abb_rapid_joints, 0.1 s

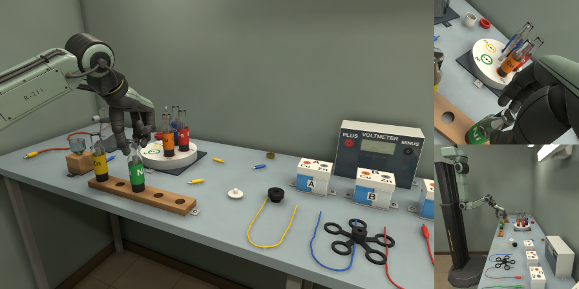R joints 14 -10 122 16 -78 -25, 483 -22 156, 0 0 -100, 97 23 0, 38, tips 20 27 148, 31 84 150, 8 85 150, -13 48 79. Torso joints 787. Base. Camera 20 -583 427, 78 51 -37, 54 -84 -1
MoveAbsJ [13.7,-10.2,121.9,16.3,-78.4,-25.5], vmax, fine, tool0;
g_MoveTo 38.1;
Set_thumb [19.7,27.3,148.4];
Set_index [30.9,84.3,149.9];
Set_middle [8.1,84.8,149.5];
Set_ring [-13.3,48.3,79.4];
Set_torso [787.1];
Set_base [0.0,0.0,0.0];

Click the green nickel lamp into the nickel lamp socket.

g_MoveTo 30.0;
Set_thumb [19.6,31.2,148.4];
Set_index [31.0,79.6,149.9];
Set_middle [8.1,80.9,149.5];
Set_ring [-13.3,48.3,79.5];
Set_base [-0.1,0.0,0.0];
